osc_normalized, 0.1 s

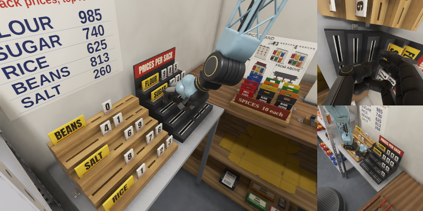R 595 -361 951, 52 -35 -77, 79 -13 60, 4, tips 0 9 162, 30 32 178, 0 36 178, -30 -25 119. Camera 456 196 1364, 29 -74 -61, -93 -37 1

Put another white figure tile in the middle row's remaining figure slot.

[0.062, 0.136, 0.015, 0.047, -0.021, 0.002, 0.95, 0.000, 0.000, 0.000, 0.000, 0.000, 0.000, 0.000, 0.000, 0.000, 0.000, 0.000, 0.000]
